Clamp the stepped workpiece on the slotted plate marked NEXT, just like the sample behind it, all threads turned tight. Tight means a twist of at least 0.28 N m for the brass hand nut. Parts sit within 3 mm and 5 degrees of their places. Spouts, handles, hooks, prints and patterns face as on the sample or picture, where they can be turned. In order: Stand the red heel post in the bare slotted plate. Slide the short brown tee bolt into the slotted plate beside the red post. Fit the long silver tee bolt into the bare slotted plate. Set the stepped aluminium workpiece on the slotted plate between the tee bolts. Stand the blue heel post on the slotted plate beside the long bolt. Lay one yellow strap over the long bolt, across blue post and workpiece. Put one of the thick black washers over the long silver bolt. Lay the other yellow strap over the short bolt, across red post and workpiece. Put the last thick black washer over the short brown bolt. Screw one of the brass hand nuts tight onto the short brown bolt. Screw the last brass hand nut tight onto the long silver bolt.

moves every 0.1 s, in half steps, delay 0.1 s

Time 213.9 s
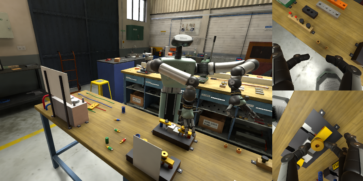C520 R583638447500600501523501403038t500471644i523579644m500527647r477579644e539545503 L666616442495582443400500509039t500530629i523399631m500472631r477397629e728545526

R499498503499394498500i500512494r500514493e516476507
R499498503499394498500i500514492r500516490
R499498503500396500500i500513491r500514490
R499498503500396500500i500512491r500511492
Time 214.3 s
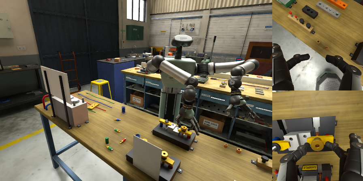C520 R583638447500600501586500449043t500469644i523591638m500530647r477592637e541539505 L666616442495582443400500509039t500530629i523399631m500472631r477397629e728545526

R498498501500396500500i500509493r500507495e504502500
R497500503498396501500i500506495r500504497e498510496
R497500503500396500500
R499500503500396500500r500501499e506504500
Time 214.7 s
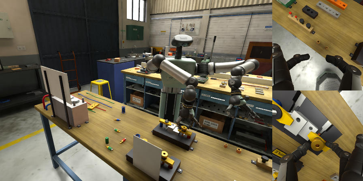C520 R583638447500600501597500526043t500469644i523601630m500530647r477602630e542537505 L666616442495582443400500509039t500530629i523399631m500472631r477397629e728545526

R499498503500394500500e504508498
R497500503500394500500e504506498
R499498503500394500500e508504499
R499498503500396500500e506504500
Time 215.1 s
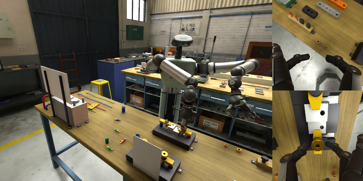C520 R583638447500600501548499588043t500469644i523602629m500530647r477601630e543537506 L666616442495582443400500509039t500530629i523399631m500472631r477397629e728545526

R499498503498394501500r500502498e504504498
R497498503498394501500e504504498
R497500503500396500500e508504499
R499500503500396500500e506504500
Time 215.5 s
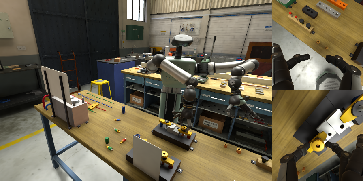C520 R583638447500600501470499595043t500469644i523602629m500530647r477601631e543537506 L666616442495582443400500509039t500530629i523399631m500472631r477397629e728545526

R499498503500396500500e504506498
R497498503500396500500e504506498
R497498503500394500500e506502500
R499498503500394500500e506504500
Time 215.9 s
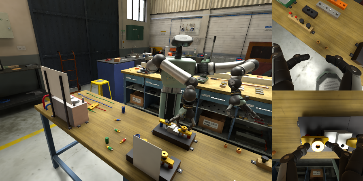C520 R583638447500600501411500546043t500469644i523602629m500530647r477601631e543537506 L666616442495582443400500509039t500530629i523399631m500472631r477397629e728545526

R499498503500394500500e506506498
R499500503500396500500e504506498
R498500501500402500500t500501501m500498500r500502498
R497500503500438500500t500504501m500495500
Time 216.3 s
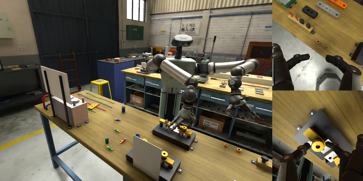C520 R583639447500600501405500468043t500469644i523602629m500530647r477601631e543537506 L666616442495582443400500509039t500530629i523399631m500472631r477397629e728545526

R497496503499476498500t500508501m500495500
R497498503499492498500t500505500m500495500r500502498
R496498502500496500500t500506500m500495500
Rt500502499m500498499
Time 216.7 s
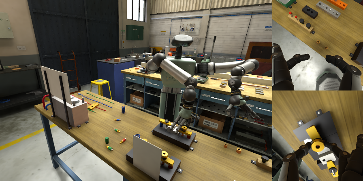C520 R583639447500600501414501449033t500474645i523602629m500525647r477600631e543535506 L666616442495582443400500509039t500530629i523399631m500472631r477397629e728545526

R499498503500510500500t500514495i500497502m500480493r500501499
R500500504500548500500t500525489i500495504m500464482r500498502
R497500503500580500500t500530486i500494505m500457476r500495504
R497498503500560500500i500494505m500459478r500493505
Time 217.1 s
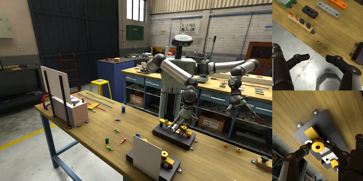C520 R583639447500600501404500470029t500476644i523599632m500523646r477598633e543537506 L666616442495582443400500509039t500530629i523399631m500472631r477397629e728545526

Ri500494505m500459478r500493505
Rt500526489i500493505m500462481r500493505
Rt500526489i500493504m500461480r500493504
R498496505500496500500t500527488i500493504m500460478r500494504
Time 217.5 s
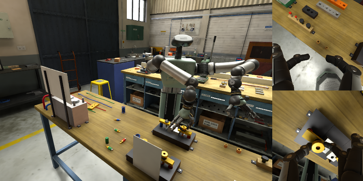C520 R583639446500600501401500488027t500477644i523591638m500523646r477590639e542539505 L666616442495582443400500509039t500530629i523399631m500472631r477397629e728545526

R494496502500484500500i500493504
R492496501499472498500i500493504m500460479r500496502e499504498
R492492501500472500500i500493504m500461479r500498501
R492488501500482500500i500494503m500462480
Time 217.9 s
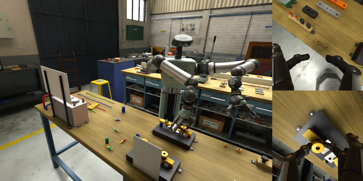C520 R583639446500600501403501475027t500477644i523583643m500522646r477584643e542538505 L666616442495582443400500509039t500530629i523399631m500472631r477397629e728545526

R493488503498504501500t500526489r500498501
R491492506500530500500m500465481
R490492506500562500500t500525490m500466483
R490492506500588500500t500524490m500467483
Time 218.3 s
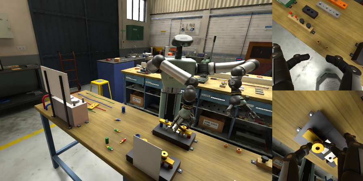C520 R583638446500600501401500486026t500477644i523578645m500521646r477582644e542538505 L666616442495582443400500509039t500530629i523399631m500472631r477397629e728545526

R490494506500600500500m500468484r500499500
R490494506500602500500t500523491m500469485
R492494507500602500500m500470485r500498500e502516495
R492494507500604500500t500522491m500471486r500497501e503510497
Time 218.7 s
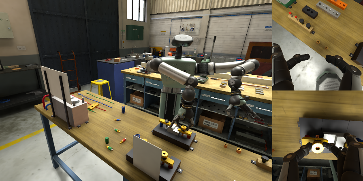C520 R582638446500600500418500557025t500477644i523578645m500520646r477581644e538543504 L666616442495582443400500509039t500530629i523399631m500472631r477397629e728545526

R495494509500602500500e504504498
R495494509500602500500m500472487e506498500
R497494508500602500500t500521492e506500500
R498494505500600500500e506502500
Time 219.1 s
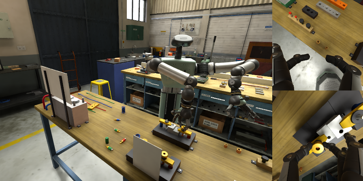C520 R581638447500600501481499598025t500477644i523578645m500520646r477578645e537544504 L666616442495582443400500509039t500530629i523399631m500472631r477397629e728545526

R498494505500602500500e506500500
R498494505500602500500t500519493m500473488e504504498
R502496504499602498500t500515494m500475489e504504498
R506496500499600498500t500510496m500479491e508502499
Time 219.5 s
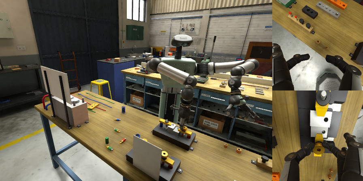C520 R580638448499600501555499583016t500484642i523578645m500518645r477578645e537544504 L666616442495582443400500509039t500530629i523399631m500472631r477397629e728545526

R509494496497600499500t500502499i500499500m500486494e513498499
R511496491497602499500t500498501m500492497e511500500
R509494485497604499500t500499502m500494499e511500500
R507494480496604500500t500496502i500501500m500498500e510506498
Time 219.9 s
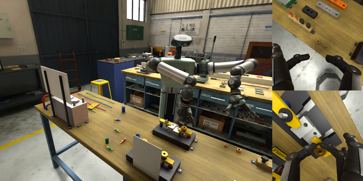C520 R581638451500600503597500523008t500487641i523577645m500513644r477578645e537544504 L666615443495582443400500509039t500530629i523399631m500472631r477397629e728545526

R505494474496604500500t500492503i500521488m500508503r500520488e510506498
R501494471496598500500i500520488m500512503e511500500
R493492468494562500500i500517489m500516504r500517489e507496501
Ri500510492m500509502r500510492
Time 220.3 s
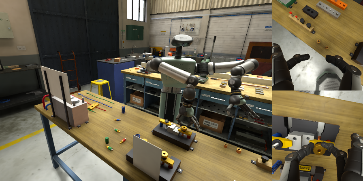C520 R584637450500600501589501455024t500480644i523594636m500522647r477595635e538544504 L667616443495582443400500508039t500530629i523399631m500472631r477397629e728545526

R490500496m500501500r500506495
Rm500497500
Rm500495499
Ri500501499m500493498r500501499
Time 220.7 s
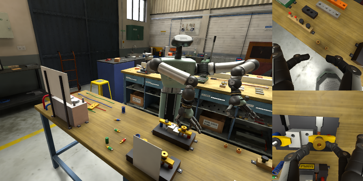C520 R582637447500600501587500450033t500478645i523602630m500529649r477602630e538544503 L666616442495582443400500509039t500530629i523399631m500472631r477397629e728545526

Rm500491498
Rm500489497
Rt500498500m500491497
R497498503t500494500m500494497
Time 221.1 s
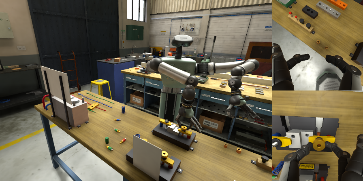C520 R583637447500600501587500450031t500478645i523602629m500527648r477602629e538544504 L666616442495582443400500509039t500530629i523399631m500472631r477397629e728545526

Rt500489500m500498498
Rt500490500m500501498
Rt500494500m500501498
Rm500501499
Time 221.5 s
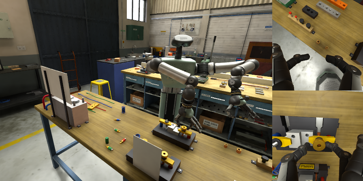C520 R583637448500600501587501450042t500469645i523603629m500529646r477602629e538544504 L666616442495582443400500509039t500530629i523399631m500472631r477397629e728545526

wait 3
Rm500501500
R499498503500498500500
R499498503500496500500m500501501
R497498503500494500500
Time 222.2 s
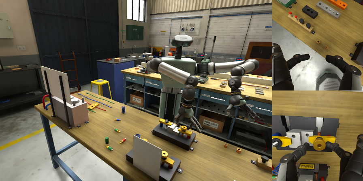C520 R582637448500600501587501451045t500467645i523603629m500530646r477602629e538544504 L666616442495582443400500509039t500530629i523399631m500472631r477397629e728545526

R497498503500468500500
R499498503499426498500
R501498502499402498500
R499500503498396501500e520476507
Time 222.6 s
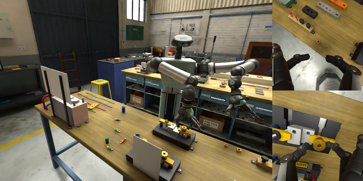C520 R583637447500600501598500478046t500467645i523603629m500531646r477602629e538542504 L666616442495582443400500509039t500530629i523399631m500472631r477397629e728545526

R498498501498392501500
R499498503500392500500
R499498503500394500500e513494501
R498498501500396500500e508502499
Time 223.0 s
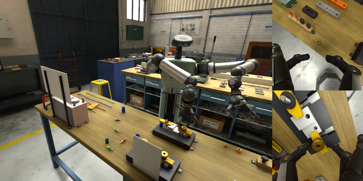C520 R583637448500600501583500556046t500467645i523603629m500531646r477602629e541536506 L666616442495582443400500509039t500530629i523399631m500472631r477397629e728545526

R498500501500394500500e507506497
R499500503500394500500e506508498
R499500503500394500500e506508498
R499498503498394501500e506506498
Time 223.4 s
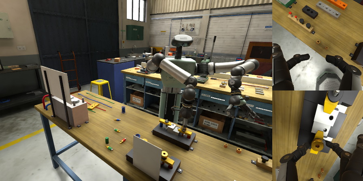C520 R583638447500600501517499598046t500467645i523603629m500531646r477602629e542536506 L666616442495582443400500509039t500530629i523399631m500472631r477397629e728545526

R501498502498394501500e506504500
R499500503500394500500e508504499
R498500501500392500500e506506498
R498498501500394500500e506508498
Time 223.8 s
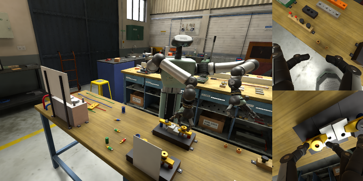C520 R583638447500600501440499580046t500467645i523603629m500531646r477602629e542536506 L666616442495582443400500509039t500530629i523399631m500472631r477397629e728545526

R499498503500394500500e506506498
R499498503500394500500e508502499
R499500503500394500500e508504499
R499500503500394500500e506506500
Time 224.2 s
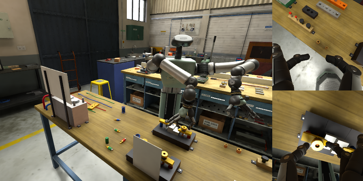C520 R583638447500600501401500512046t500467645i523603629m500531646r477602629e542536506 L666616442495582443400500509039t500530629i523399631m500472631r477397629e728545526

R499498503500422500500
R499498503500466500500
hold
hold
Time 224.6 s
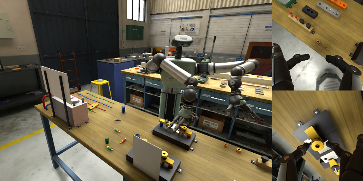C520 R583638447500600501410500457046t500467645i523603629m500531646r477602629e543536506 L666616442495582443400500509039t500530629i523399631m500472631r477397629e728545526

Rt500501500
hold
Rt500507498i500498502m500491498r500498502
R499500503t500502500i500500501m500499500r500501500
Rt500504500m500497500
Rt500504501m500497501
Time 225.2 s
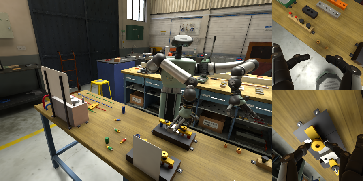C520 R583638447500600501409500458038t500471644i523602629m500527646r477602629e543536506 L666616442495582443400500509039t500530629i523399631m500472631r477397629e728545526

R497498503
Rt500505500m500496500
Rt500502500i500502498m500495500r500501499
Rt500506498m500492498
Rt500519493i500499501m500473489r500498501
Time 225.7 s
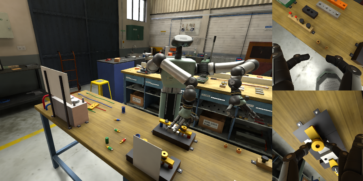C520 R583638447500600501409500458032t500474645i523601631m500524647r477601630e543536506 L666616442495582443400500509039t500530629i523399631m500472631r477397629e728545526

Rt500530487i500496503m500459478r500495504
Rt500530486i500493505m500458476r500493505
Rt500529487i500493505m500459478r500495504
Rt500528488i500493505m500461479r500497502
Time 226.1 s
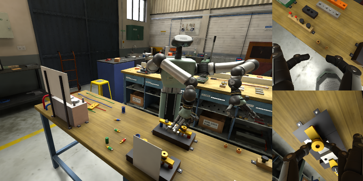C520 R583638447500600501410500457028t500476644i523595635m500522646r477592638e543536506 L666616442495582443400500509039t500530629i523399631m500472631r477397629e728545526

Rt500527488i500493504m500462480r500499501
Rt500526489i500493504m500463481r500499501
R497496503497498499500i500493504r500498501
R493496503497484499500i500493504m500463482r500498501
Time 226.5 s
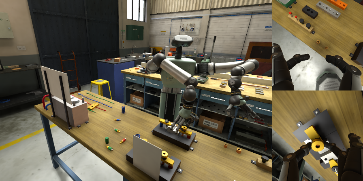C520 R583638447500600501410500457028t500476644i523587641m500522646r477590639e543536506 L666616442495582443400500509039t500530629i523399631m500472631r477397629e728545526

R488496503500470500500t500525490i500493504
R488492503501472502500i500494503m500464482
R490488502500484500500
R492488501500506500500m500466483
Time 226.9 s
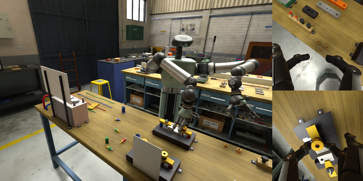C520 R583638447500600501419500442028t500476645i523579645m500522646r477584643e543534507 L666616442495582443400500508039t500530629i523399631m500472631r477397629e728545526

R492490501500530500500t500524490m500467484
R492490501498564501500m500468485
R492490501498590501500m500469486
R490492502500604500500t500524491m500470486
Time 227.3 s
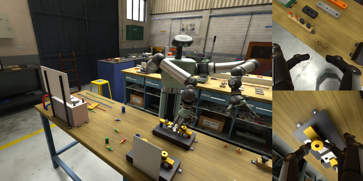C520 R583638447500600500404500471028t500475645i523578645m500521646r477584643e542536506 L666616442495582443400500509039t500530629i523399631m500472631r477397629e728545526

R490492502500606500500
R490492502500606500500
R488494496498608501500m500472487
R489498500500606500500
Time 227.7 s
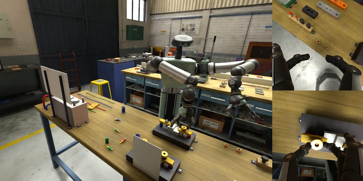C520 R583637447500600500412500547029t500474645i523578645m500521646r477584643e539541504 L666616442495582443400500509039t500530629i523399631m500472631r477397629e728545526

R491498506502598499500e502516495
R497496510502564499500t500523491m500474488e510502498
Rt500519492m500479491e510504498
R507496512t500516494m500483493
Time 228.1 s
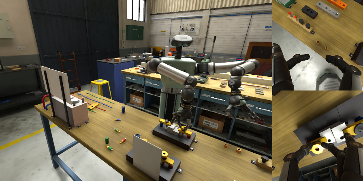C520 R580637446500600500451500587020t500478644i523578645m500516644r477584643e537544504 L665616442495582443400500509039t500530629i523399631m500472631r477397629e728545526

Rt500513495m500489496
Rt500509497m500493498r500504498
Rt500503499m500497499r500501499
Rt500499500m500499500r500499500 L500496504
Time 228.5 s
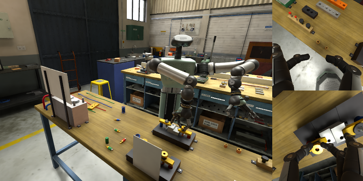C520 R580637446500600500452500588019t500478644i523578645m500515645r477585642e537544504 L666616442495582443400500509039t500530629i523399631m500472631r477397629e728545527

Rm500500499r500499501
hold
Rt500501499m500500499
Rt500500499i500504498m500502499r500503499
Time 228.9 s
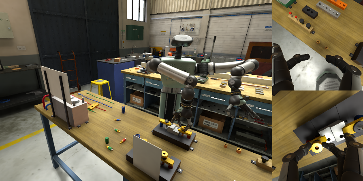C520 R581637446500600500451500587028t500474645i523578645m500519645r477585643e537544504 L666616442495582443400500508039t500530629i523399631m500472631r477397629e728545527

R502500506500500500500t500496499i500511494m500507500r500508495
Rt500494500i500514492m500510501r500512492
Rt500494500i500514492m500509502r500508494
Rt500497500i500513491m500505501r500510492
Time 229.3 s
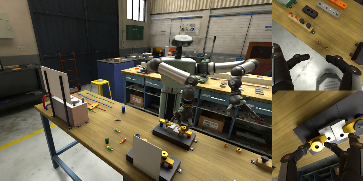C520 R582637447500600500451500587040t500469645i523589639m500527646r477593637e538544504 L666616442495582443400500509039t500530629i523399631m500472631r477397629e728545527

Rt500500501i500510492m500501500
Rt500501500r500506495
R497500503500498500500i500504496r500503497
R497498503500496500500m500500501r500502498
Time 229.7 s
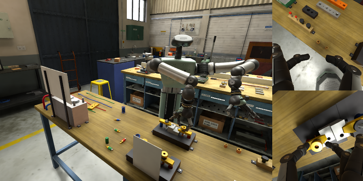C520 R582637447500600500451500587043t500468645i523601631m500529646r477601631e538544504 L666616442495582443400500509039t500530629i523399631m500472631r477397629e728545526

R500498504500494500500
R502498504500494500500
R505502502500494500500
R509506501500492500500t500501500m500498499
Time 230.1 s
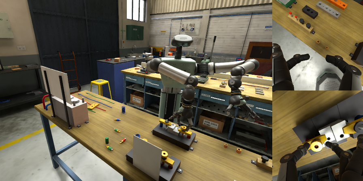C520 R582637447500600501448499585043t500469645i523602629m500530647r477602630e538544504 L666616442495582443400500509039t500530629i523399631m500472631r477397629e728545526

R505506502500494500500t500505500m500494499
R499500503500496500500t500508500m500495500
R497498503499496498500t500505500m500496500
R499498503499496498500t500504500m500496500
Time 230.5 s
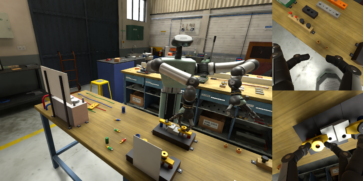C520 R583638447500600501444499583034t500473645i523602629m500525647r477602629e540545503 L666616442495582443400500509039t500530629i523399631m500472631r477397629e728545526

Rt500505499i500500501m500492498
Rt500518494i500498502m500473489r500496504
R497498503500502500500t500529487i500494505m500458477r500494505
R497498503500508500500t500532484i500494505m500454472r500494505
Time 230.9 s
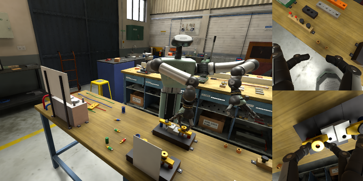C520 R583638447500600501443500582030t500476645i523602629m500523646r477602630e539544503 L666616442495582443400500509039t500530629i523399631m500472631r477397629e728545526

R497498503500528500500i500494505m500455474r500494505
R497496503498550501500t500530486i500494505r500494505e506500500
R497496503498562501500i500493505m500456475r500493505
R504496505499560498500i500493504m500457476e508504499
